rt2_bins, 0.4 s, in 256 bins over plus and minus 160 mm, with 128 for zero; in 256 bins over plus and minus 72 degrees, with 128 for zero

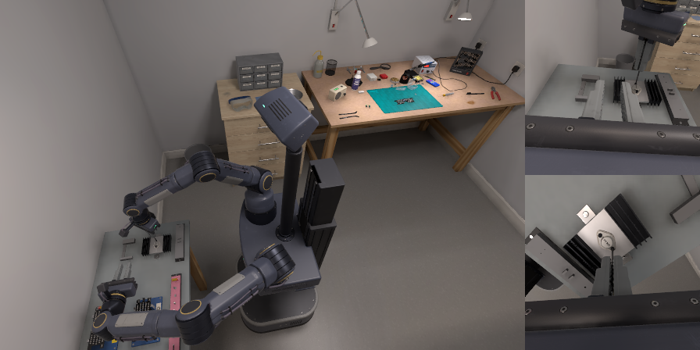R 555 -65 87, 0 0 -100, 82 -57 0, 2. L 625 94 143, 1 -97 -25, -100 -1 0, 20. Base. Camera 179 595 1150, -11 -65 -75, -98 18 0

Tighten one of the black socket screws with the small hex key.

0 127 128 131 128 128 189 255 128 128 128 128 128 128 208 128 128 128
